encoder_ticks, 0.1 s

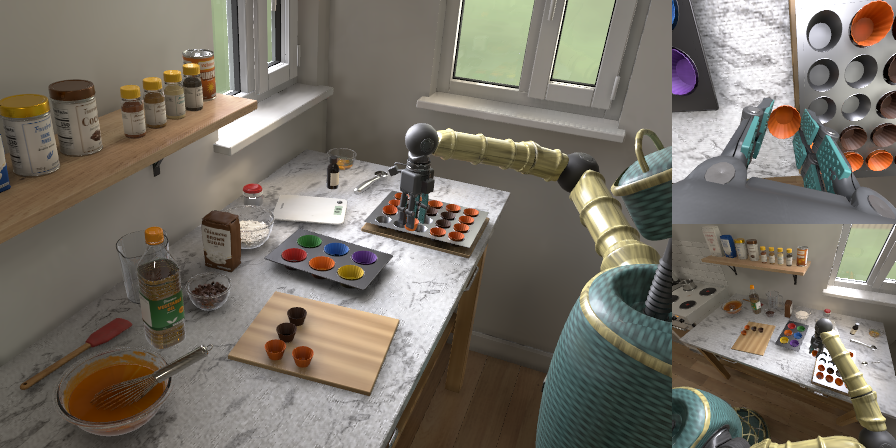R joints 107 57 91 104 103 102 -120, 706 -309 98, 1 1 -100, -20 -98 -1, 38. Torso joints 436. Base. Camera 18 1096 913, 49 -73 -48, -82 -57 4
3270,2696,3080,3233,3222,3207,686,38,436,0,0,2048

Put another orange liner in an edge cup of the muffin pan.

3262,2732,3082,3217,3202,3217,632,37,436,0,0,2048
